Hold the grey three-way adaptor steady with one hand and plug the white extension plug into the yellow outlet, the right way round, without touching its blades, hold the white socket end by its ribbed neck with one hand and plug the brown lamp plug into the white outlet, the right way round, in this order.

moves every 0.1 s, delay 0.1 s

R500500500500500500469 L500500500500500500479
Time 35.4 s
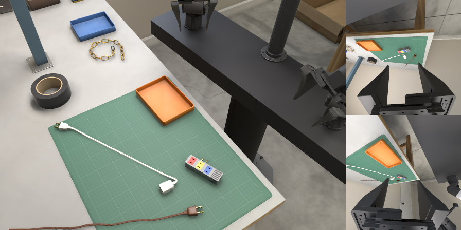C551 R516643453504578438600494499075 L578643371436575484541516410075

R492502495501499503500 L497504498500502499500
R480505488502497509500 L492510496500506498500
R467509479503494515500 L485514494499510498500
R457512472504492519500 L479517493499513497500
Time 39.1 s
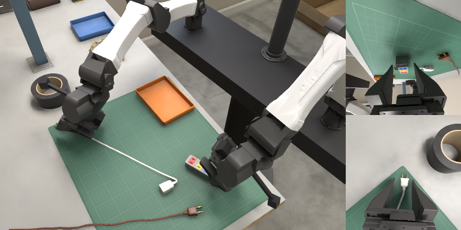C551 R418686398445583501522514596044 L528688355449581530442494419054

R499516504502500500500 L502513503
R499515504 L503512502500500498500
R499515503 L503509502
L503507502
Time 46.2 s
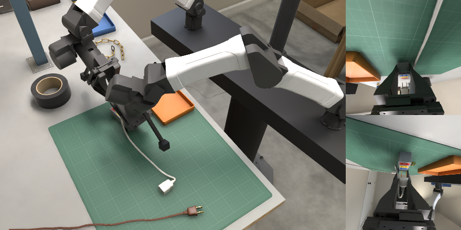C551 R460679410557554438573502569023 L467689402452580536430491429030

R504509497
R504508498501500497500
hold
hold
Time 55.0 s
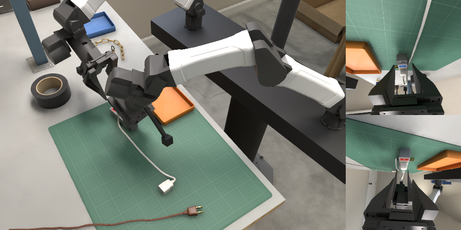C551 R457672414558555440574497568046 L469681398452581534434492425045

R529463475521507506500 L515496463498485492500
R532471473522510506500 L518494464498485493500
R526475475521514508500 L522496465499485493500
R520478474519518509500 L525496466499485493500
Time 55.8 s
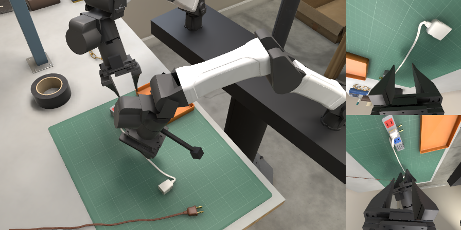C551 R473653394522588457596489526046 L484682372462591515465501406045

R516506473501527509500 L528495468499486493500
R516512471497527509500 L528496468499486493500
R518516472494527507500 L527499467499486493500
R518512470490527506500 L526501466499486492500
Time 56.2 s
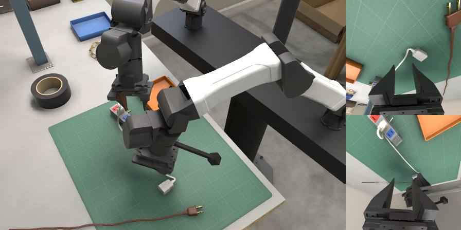C551 R478658384495590456599500490046 L494683359470595507482502402045

R519511468486526505500 L525499465499486492500
R521513466484525504500 L523498464499486492500
R523521467484523502500 L522501463499486492500
R524524467484522501500 L523505464500487491500
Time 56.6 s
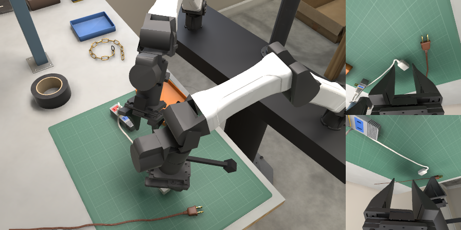C551 R485667372473582449590502456046 L503681346478597501500501400045

R523523470486518500500 L520506468500488492500
R521523474488515499500 L516504474501490493500
R517524482492511499500 L511501479500492494500
R513523490496507499500 L508501485500495495500
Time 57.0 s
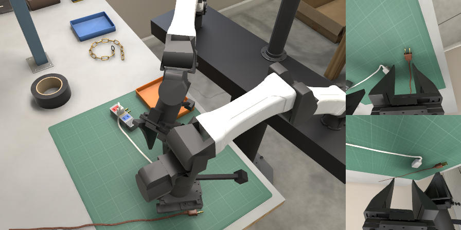C551 R492671361461571441578491438046 L509682335485599498513500401045

R509519496 L508504492501497496500
hold
R502510501501501500500
hold
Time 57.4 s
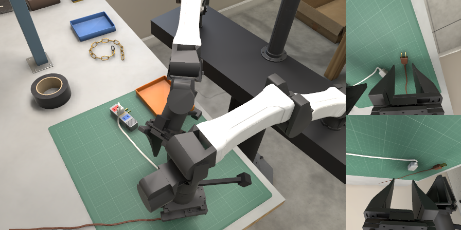C551 R496675358458569440574488434046 L511681331489599498517500401045

hold
L497512499501498501500
L494520499501498502500
L494527499501498501500
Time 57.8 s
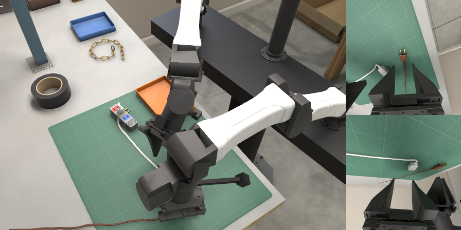C551 R495675358458568440574488434046 L510683331487599498518500402045

L497525498501498501500
L499522498
L501519500
L501513500
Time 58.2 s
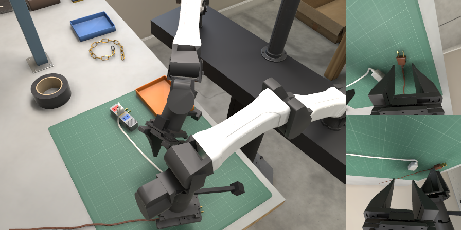C551 R495675358458568440574488434046 L508690330486599498519500402045

L500511500
L501510500
L502509500
L502509500
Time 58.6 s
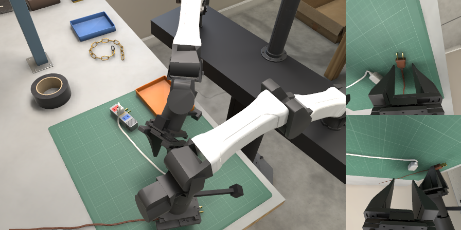C551 R495675358458568440574488434046 L508693330486599497519500402044

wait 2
L499496499500499501500
L497485499499499502500
L500486501499499501500
L503492502500499499500
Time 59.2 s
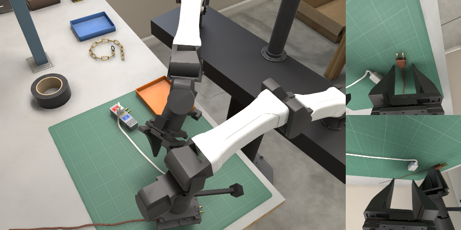C551 R496675358458568440574488434046 L508692331486599497519500402045

L504500502500499499500
L502506501500500499500
L502508501500500499500
L502509501
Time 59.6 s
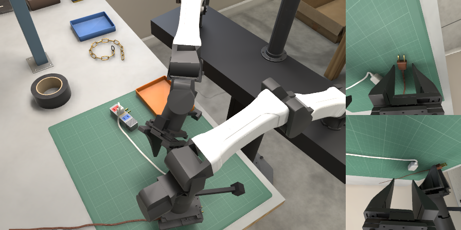C551 R496675358458568440574488434046 L510693332488599498520500402044

L502511501
L503512501
L502513502
hold
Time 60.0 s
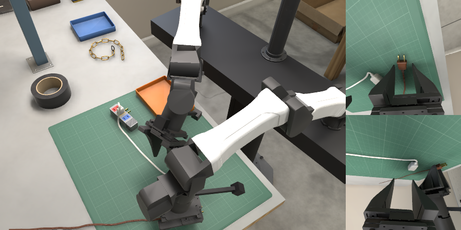C551 R496675358458568440574488434046 L510693332487599498520500402044

hold
L502512501501500499460
L502513501501500499460
L502513503501500499460
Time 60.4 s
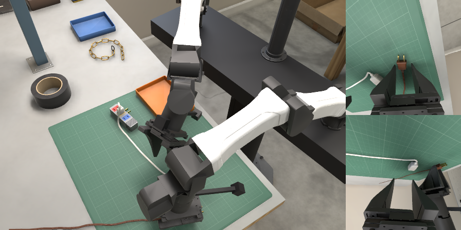C551 R496675358458568440574488434046 L510693331487599497520500402029

hold
L503512504
hold
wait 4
R501505498 L505499501501492499500
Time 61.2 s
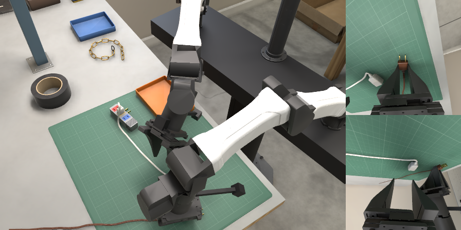C551 R496675358458568440574488434046 L510693331487599496520499402021

R501504495500500499500 L508488499501484500500
R504504491 L511484502501476500500
R508505490499499498500 L513483502500471501500
R506506490 L514482502499469502500
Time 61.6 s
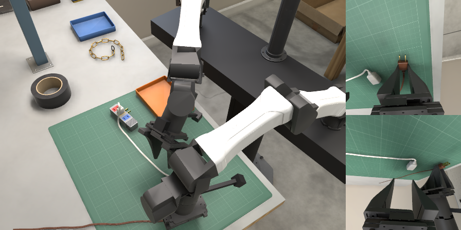C551 R496675356459568440574487434046 L512692331489599496537500407021

R506507492500500498500 L515482502499468502500
R506508491500500498500 L516485503499469502500
R507510492500500498500 L518491504499469501500
R507511493500499498500 L519495505499469501500
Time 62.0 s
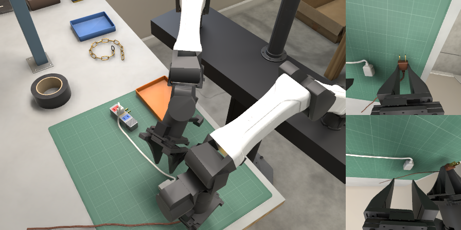C551 R497676353460568439574484434046 L519688334492599492575500434021

R507511494500499498500 L519496506499468501500
R506510494500499498500 L519496506499468501500
R506510493500499498500 L518497505498468501500
R507510493500499498500 L518499504498468502500
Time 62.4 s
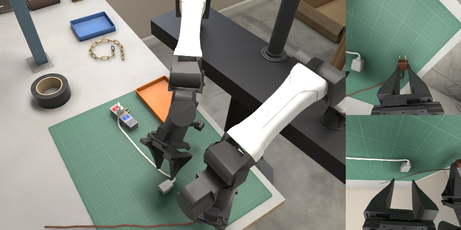C551 R498678350461568438574482435046 L527688337497599490596500471021

R507511494500500498500 L517500504498469502500
R506511495500500498500 L515501504498472502500
R505510496 L512501502498477501500
R505509497 L509502501498483501500
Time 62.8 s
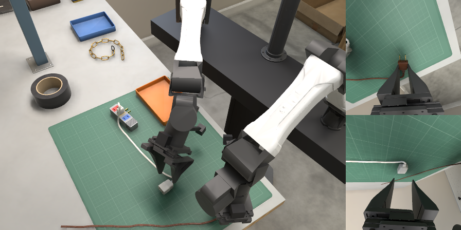C551 R499680348462568437573480435046 L533690339500599488600501510021

R505508498 L507504500498488501500
L506509500499493500500
L505513500500497499500
L503512499
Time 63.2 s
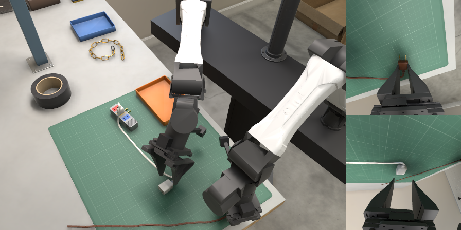C551 R500680347463568437573480435046 L536693340502599487597501523021

L503511500
L504510500501499498500
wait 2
R503516502502502500500 L501504500500499499523
R503525505504505502500 L499499500501500501500
